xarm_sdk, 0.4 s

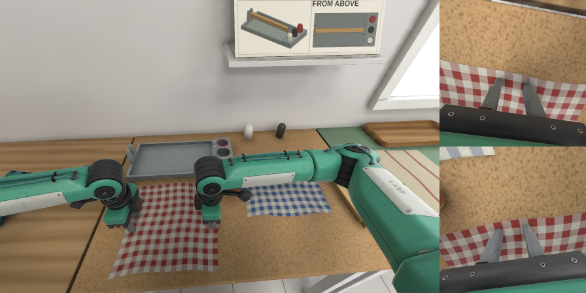R 416 -4 13, 0 0 -100, -100 3 0, 36. L 424 236 13, 0 0 -100, 100 -3 0, 36. Base. Head -5 42. Camera 137 -6 561, 74 -6 -67, -8 -100 0
right.set_servo_cartesian([415.9, -4.4, 13.2, 180.0, -0.2, -91.5])
right.set_gripper_position(278)
left.set_servo_cartesian([424.2, 236.4, 13.2, 179.9, -0.2, 88.3])
left.set_gripper_position(278)
base.move(0.0, 0.0, 0.0)
head.move(-4.5, 41.8)

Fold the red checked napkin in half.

right.set_servo_cartesian([415.7, -3.8, 11.5, 179.9, -0.2, -92.0])
right.set_gripper_position(198)
left.set_servo_cartesian([423.9, 236.0, 12.2, 180.0, -0.2, 88.3])
left.set_gripper_position(158)
base.move(0.0, -0.1, 0.0)
head.move(-4.7, 41.8)
